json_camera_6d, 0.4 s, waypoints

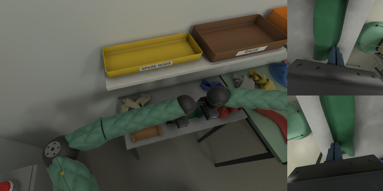R 323 113 758, 2 53 85, -24 -82 52, 2. L 178 149 745, 2 52 85, 24 83 -51, 2. Base. Camera 748, -3 -52 -85
{"right": {"position": [0.323, 0.113, 0.758], "rotation": [-0.972, 0.211, -0.108, -0.236, -0.823, 0.516], "gripper": 0.002}, "left": {"position": [0.178, 0.149, 0.745], "rotation": [0.970, -0.217, 0.106, 0.240, 0.825, -0.511], "gripper": 0.002}, "base": [0.000, 0.000, 0.000]}

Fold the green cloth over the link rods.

{"right": {"position": [0.323, 0.114, 0.759], "rotation": [-0.971, 0.212, -0.107, -0.236, -0.823, 0.517], "gripper": 0.000}, "left": {"position": [0.178, 0.150, 0.747], "rotation": [0.970, -0.217, 0.106, 0.240, 0.825, -0.511], "gripper": 0.001}, "base": [0.000, 0.000, 0.000]}
